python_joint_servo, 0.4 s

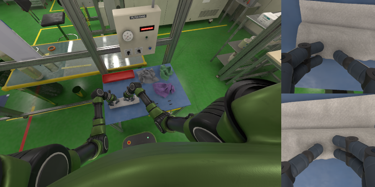R joints -20 10 79 38 -76 105, 499 -1 858, 0 0 -100, 0 -100 0, 14, tips 0 -16 145, 12 15 146, -12 15 146. L joints 0 4 88 40 -92 92, 491 149 873, 0 0 -100, 0 -100 0, 14, tips 0 16 145, 12 -15 147, -12 -15 147. Torso joints 747. Base. Camera 96 -15 1734, 45 -11 -88, -23 -97 0
right.servo_j([-0.346, 0.171, 1.383, 0.665, -1.333, 1.829])
right.gripper.move(0.014)
right.move_thumb(0.000, -0.016, 0.145)
right.move_index(0.012, 0.015, 0.146)
right.move_middle(-0.012, 0.015, 0.146)
left.servo_j([-0.002, 0.074, 1.544, 0.702, -1.605, 1.598])
left.gripper.move(0.014)
left.move_thumb(0.000, 0.016, 0.145)
left.move_index(0.012, -0.015, 0.147)
left.move_middle(-0.012, -0.015, 0.147)
torso.move(0.747)
base.move(0.000, 0.000, 0.000)

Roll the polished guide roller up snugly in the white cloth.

right.servo_j([-0.335, 0.213, 1.324, 0.668, -1.327, 1.808])
right.gripper.move(0.016)
right.move_thumb(0.000, -0.018, 0.146)
right.move_index(0.012, 0.015, 0.147)
right.move_middle(-0.012, 0.015, 0.147)
left.move_thumb(0.000, 0.016, 0.146)
left.move_middle(-0.012, -0.015, 0.146)
